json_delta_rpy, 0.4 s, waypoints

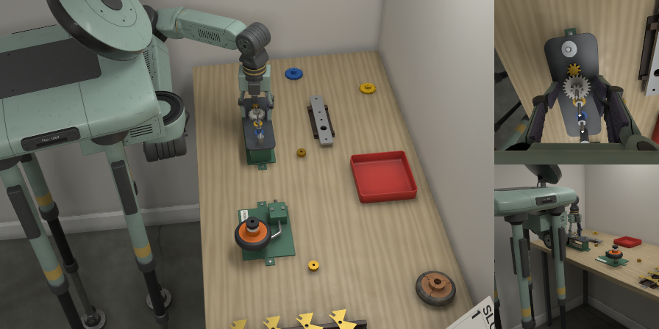R 503 71 92, 0 0 -100, 94 -35 0, 59. Base. Camera 122 -1267 1337, 17 67 -72, 96 -29 -4

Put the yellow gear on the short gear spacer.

{"arm": {"position": {"x": 8.6, "y": 2.1, "z": 34.8}, "rotation": {"roll": 0.2, "pitch": 0.0, "yaw": 0.7}, "grip": 0.52}, "base": {"forward": 0.0, "left": 0.1, "turn_left": 0.0}}
